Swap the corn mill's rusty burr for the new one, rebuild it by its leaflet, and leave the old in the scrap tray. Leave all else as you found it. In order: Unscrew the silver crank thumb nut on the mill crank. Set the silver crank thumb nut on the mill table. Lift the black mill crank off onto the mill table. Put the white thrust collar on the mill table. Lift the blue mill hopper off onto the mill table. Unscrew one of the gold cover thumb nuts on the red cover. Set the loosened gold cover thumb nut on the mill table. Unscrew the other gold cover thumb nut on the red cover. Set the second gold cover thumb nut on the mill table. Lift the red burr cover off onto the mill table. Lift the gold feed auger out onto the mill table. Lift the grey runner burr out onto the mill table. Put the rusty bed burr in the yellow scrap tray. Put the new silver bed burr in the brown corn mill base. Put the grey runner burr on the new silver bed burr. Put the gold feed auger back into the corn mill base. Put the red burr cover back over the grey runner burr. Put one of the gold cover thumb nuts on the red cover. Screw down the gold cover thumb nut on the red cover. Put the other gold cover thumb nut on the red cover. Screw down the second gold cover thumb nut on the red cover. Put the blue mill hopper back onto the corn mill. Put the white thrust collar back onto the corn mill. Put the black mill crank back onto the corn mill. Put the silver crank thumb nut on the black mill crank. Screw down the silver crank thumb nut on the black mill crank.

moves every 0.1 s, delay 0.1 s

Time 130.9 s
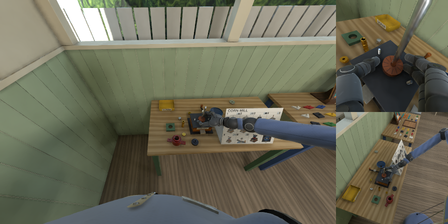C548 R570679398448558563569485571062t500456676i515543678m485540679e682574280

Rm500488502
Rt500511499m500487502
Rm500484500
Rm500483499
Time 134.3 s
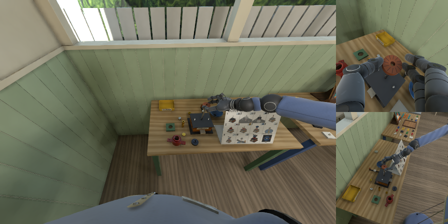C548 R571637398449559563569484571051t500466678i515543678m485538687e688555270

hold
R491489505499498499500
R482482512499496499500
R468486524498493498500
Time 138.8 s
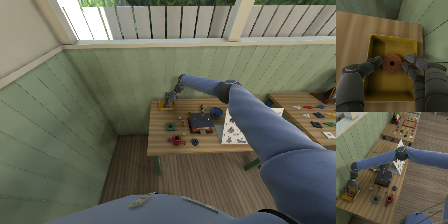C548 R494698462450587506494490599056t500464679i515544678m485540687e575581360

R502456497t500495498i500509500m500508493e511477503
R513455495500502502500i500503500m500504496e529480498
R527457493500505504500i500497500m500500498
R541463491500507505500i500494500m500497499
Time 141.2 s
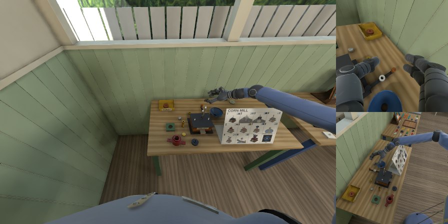C548 R589658442440559554558484580063t500456676i515542678m485542678e674578294

B500499501
B501496501
B501491502
B502487503
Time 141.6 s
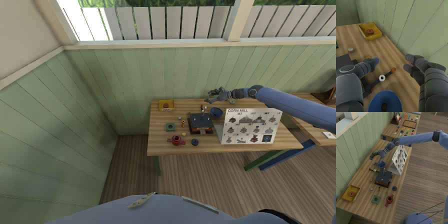C548 R590658442440559555558484580063t500456676i515542678m485542678e674578294

B503483503
B503479503
R499498499 B503475505
B504471506
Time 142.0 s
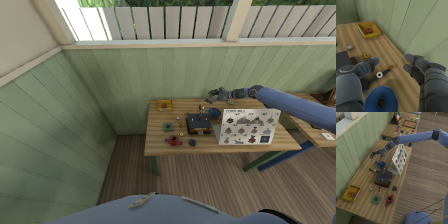C548 R590658442440559555558484580063t500456676i515542678m485542678e674578294

B505468506
B505465506
B506462507
B506459508
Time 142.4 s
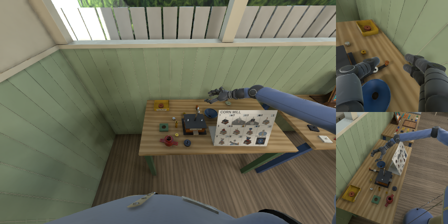C548 R590658442440559555558484580063t500456676i515542678m485542678e674578294

B506457508
B507456508
B507454508
B507452508
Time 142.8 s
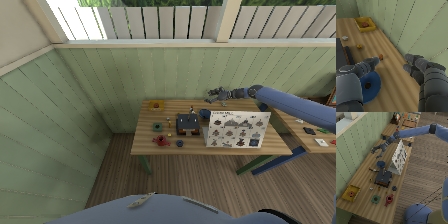C548 R590658442440559555558484580063t500456676i515542678m485542678e674578294

B508451509
B508451509
B507451509
B507451509
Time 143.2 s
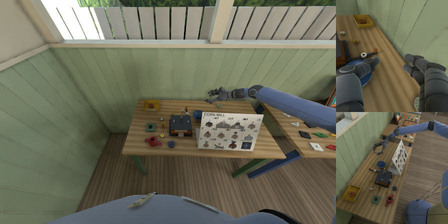C548 R590658442440559555558484580063t500456676i515542678m485542678e673578294

B508452509
B508453509
B507454509
B506455508
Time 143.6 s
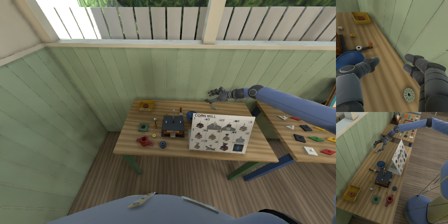C548 R589658442440559555558484580063t500456676i515542678m485542678e676578295

B506457508
B506460507
B506462507
B506465507
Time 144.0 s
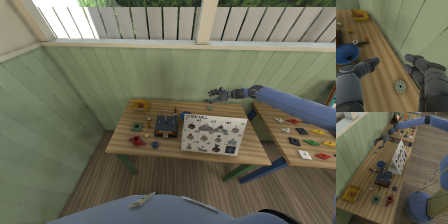C548 R589658442440559555558484580063t500456676i515542678m485542678e673578294

B505468506
B504472505
B503475504
B503479504
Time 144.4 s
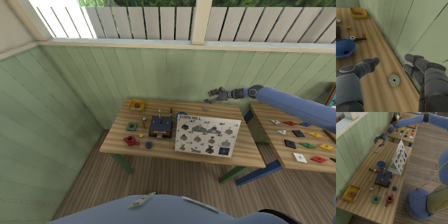C548 R589658442440559554558484580063t500456676i515542678m485542678e673578294

B503483503
B502487502
B501491502
B501495501
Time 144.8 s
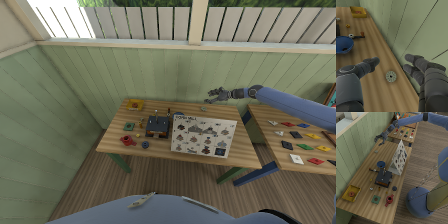C548 R589658442440559554558484580063t500456676i515542678m485542678e673578294

hold
hold
hold
R500511502
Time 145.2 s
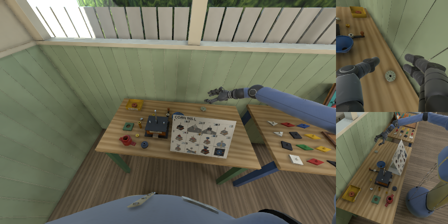C548 R589658442440559554558484580063t500456676i515542678m485542678e673578294

R500525506
R499539510
R500547512e482524517
R499550511e480525518
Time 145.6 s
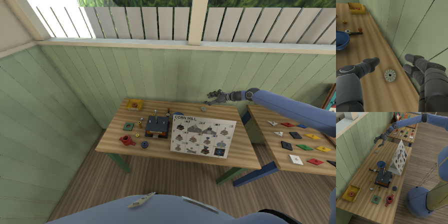C548 R590668445440559554557484580063t500456676i515542678m485542678e670584297

R499547509e480525515
R500538506e483522512
R500526503e488515507
R500512500
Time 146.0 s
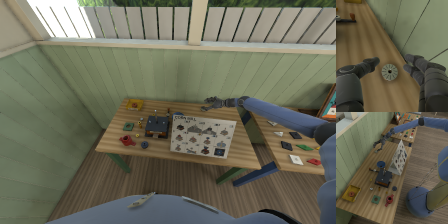C548 R590689449440559554557485581063t500456676i515542678m485542678e663593303

R499502499
hold
hold
hold
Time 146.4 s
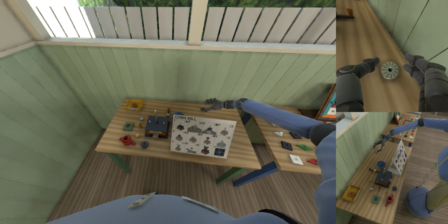C548 R590692450440559554557484580063t500456676i515542678m485542678e662595304

hold
R500499500
hold
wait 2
R500506498
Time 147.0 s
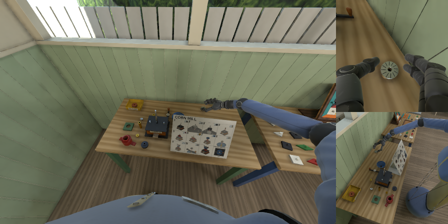C548 R590692450440559554558484580063t500456676i515542678m485542678e661595304

R500515498
R499518498
R499514499
R499508499
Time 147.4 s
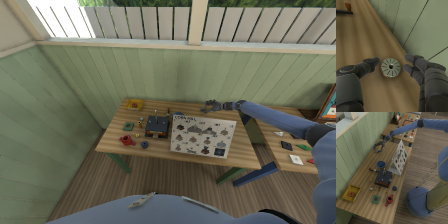C548 R591698450440559554557484580063t500456676i515542678m485542678e660598304

R499505499
hold
hold
hold
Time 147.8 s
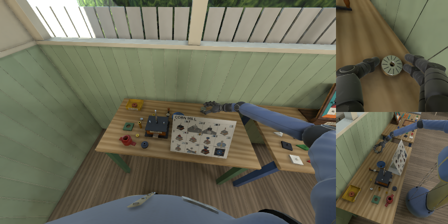C548 R591701450440559554558484580063t500456676i515542678m485542678e659600305

Rm500485501
Rt500514500m500488503
Rt500522500m500487502
Rm500487502
Rm500485500
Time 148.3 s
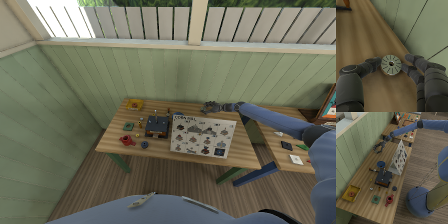C548 R591701450440559555558484580053t500463677i515542678m485536681e659599305

Rm500481498
Rm500480497
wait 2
R499498499
R499494499
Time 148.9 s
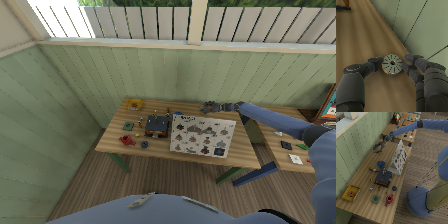C548 R591701450441559555558484580051t500467679i515542678m485538684e659599305

R498483498
R497469496e509486497
R494455490500501500500e516479491
R490446483500502500500e521477484
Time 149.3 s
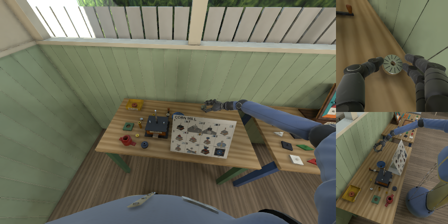C548 R590692448441559555558484580051t500467679i515542678m485538684e661596302

R486443477500502499500e522477480
R485442475501502499500e521477479
R483444473501503499500e519478479
R482445472500503499500e517479480
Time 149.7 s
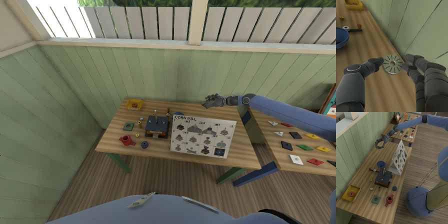C548 R585669439444559558561482577051t500467679i515542678m485538684e672585294

R482445471500502499500e515480482
R481446470501502499500e514480482
R481448468501502499500e513481482
R480449467500502499500e511482484
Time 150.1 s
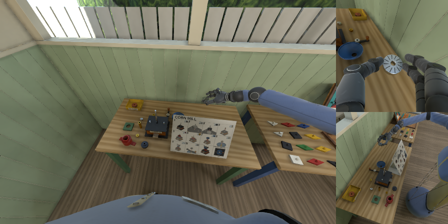C548 R577647426448560561565480574051t500467679i515542678m485538684e679576285

R479452467500502499500e509482487
R480459468500502500500
R483476474500501500500
R488493482
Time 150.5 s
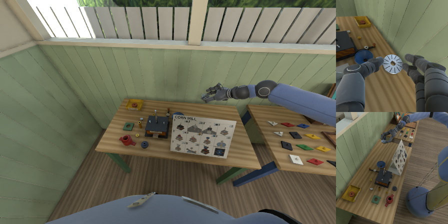C548 R570629412452560564567479571051t500467679i515542678m485538684e684568279

R492500491
R497499497
hold
hold
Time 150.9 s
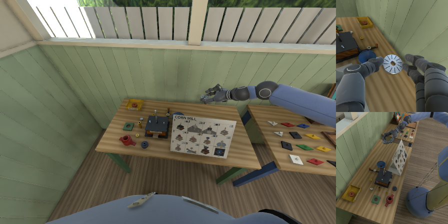C548 R568629409452560563567479571051t500467679i515542678m485538684e684568277

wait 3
R498498499
hold
hold
R499498498
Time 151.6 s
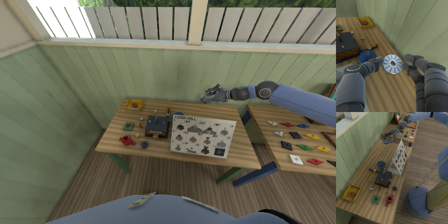C548 R567629409451560563567479571051t500467679i515542678m485538684e684568277

hold
B499504499
B498511498
B498520496
B497529495
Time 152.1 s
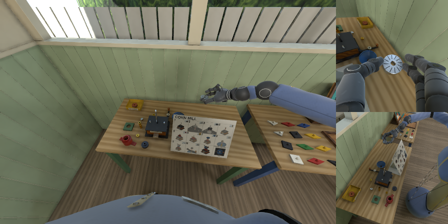C548 R567629409451560563567480571051t500467679i515542678m485538684e683568277

B495536493
B494543492
B493550491
B492556489
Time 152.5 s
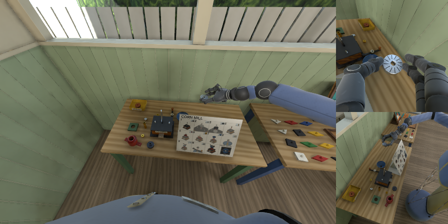C548 R567629409451560563567479571051t500467679i515542678m485538684e683568277

B492561488
B492565488
B491568488
B490570487
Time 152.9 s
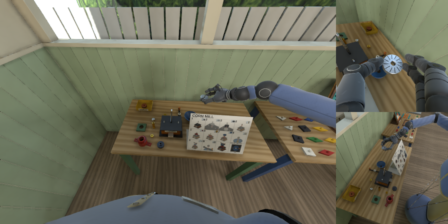C548 R567629409451560563567479571051t500467679i515542678m485538684e684568278

B491571486
B491571487
B491569487
B491566487
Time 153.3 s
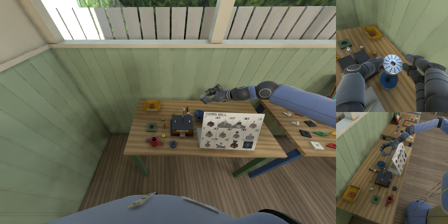C548 R567629409451560563567479571051t500467679i515542678m485538684e684568277

B491564488
B492560489
B493554490
B494547491
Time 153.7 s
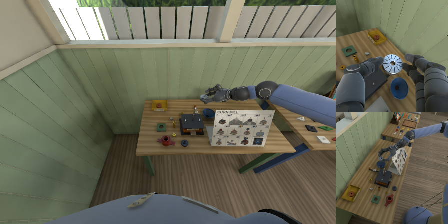C548 R568629409452560563567479571051t500467679i515542678m485538684e685568277

B494541493
B495534494
B497526495
B498517496
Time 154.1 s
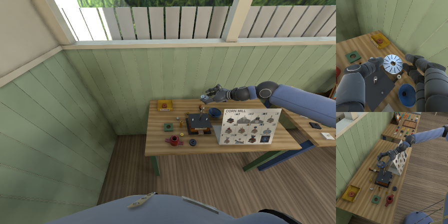C548 R568629409452560563567479571051t500467679i515542678m485538684e685568277

B499509498
hold
hold
hold
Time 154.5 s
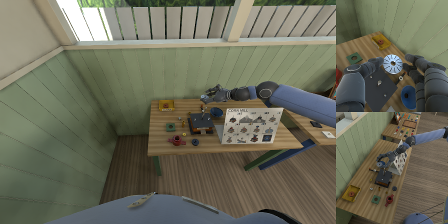C548 R568629409452560563567479571051t500467679i515542678m485538684e685568277

hold
R498498497
R500504488
R503510479500500499500
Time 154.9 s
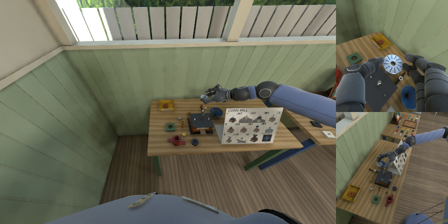C548 R567629409451560563567479571051t500467679i515542678m485538684e684568277

R505514473
R506514474500500499500
R503512481
R501509490500500499500
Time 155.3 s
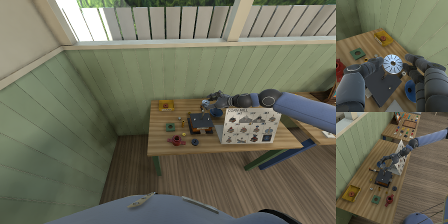C548 R570635399452561563567479571051t500467679i515542678m485538684e687569269

R498508495
R498507498
R499503499
hold
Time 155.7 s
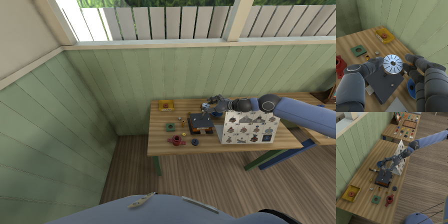C548 R570640397453562563567478571051t500467679i515542678m485538684e687570267

hold
hold
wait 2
R498498499
hold
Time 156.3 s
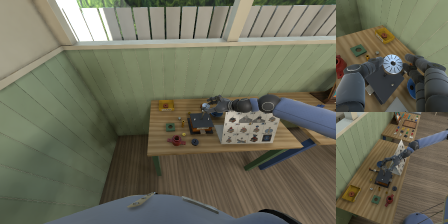C548 R570640397453562563567478571051t500467679i515542678m485538684e687571267

R498498499
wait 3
R499506499
R499515499e499504500
R499525498e498508500
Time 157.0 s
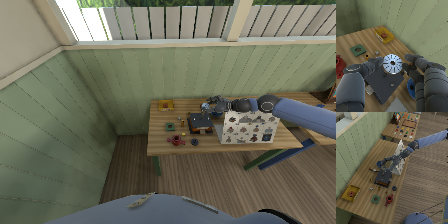C548 R570641397453562563567478571051t500467679i515542678m485538684e687571268

R499532498e497513500
R498537498e497516500
R498537498e496516501
R499537498e495516502
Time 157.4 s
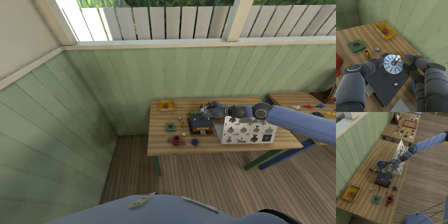C548 R570655397453562563567478571050t500468679i515542678m485539684e686576268

R498537498e495517502
R498533498e495516502
R499527498
R499520498
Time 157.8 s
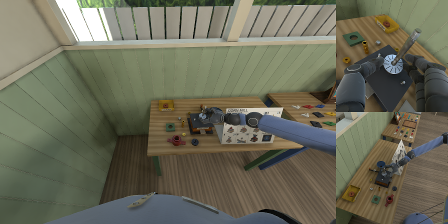C548 R570671397453562563567478571050t500468679i515542678m485539684e684583270

R498514498
R498507499
hold
hold
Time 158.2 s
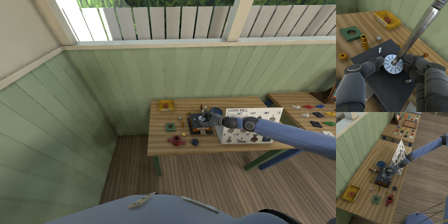C548 R570678397453561563567478571050t500468679i515542678m485540684e682586270

Rt500508498m500484497
Rt500503499m500495499
R498496499t500499500i500501500m500501500
R499494499t500498500i500503500m500502500
R499484499t500496500i500504500m500502499
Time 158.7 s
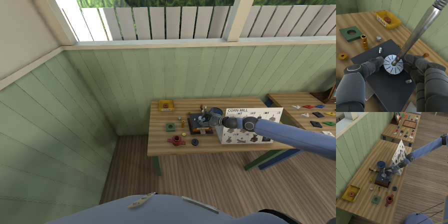C548 R570678397453561563567478571052t500467679i515542678m485542684e682586270

R499473499t500495500i500505500m500504499
R500464499t500489499i500512500m500509496e506482497
R499459499t500491498i500509500m500505495
R499456500i500504500m500500496
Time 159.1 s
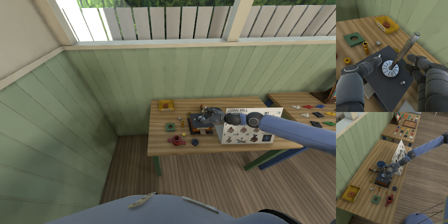C548 R570666397453561563567478571067t500459678i515551678m485547682e684582269

R499456500t500499499i500498500m500496498
R499456500i500495500m500496499
R499456500i500494500m500497499e505481497
R498456498i500493500e505480497
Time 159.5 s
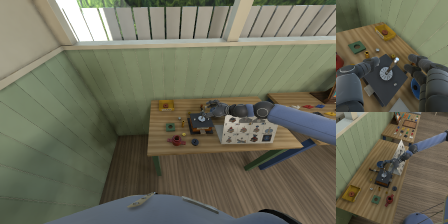C548 R570650397453561563567478571069t500456677i515551678m485544679e686575268

R495458493i500493500m500499500
R488475475499500501500m500499500
R482496459
R480517453500501502500i500498500
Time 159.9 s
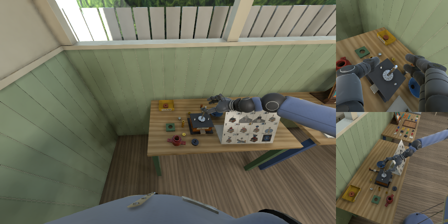C548 R567635390453562563567479571064t500456677i515543678m485543678e688568265

R480531454500501502500
R482539458500501502500e502513482
R483542462500501503500e501514484
R485546466
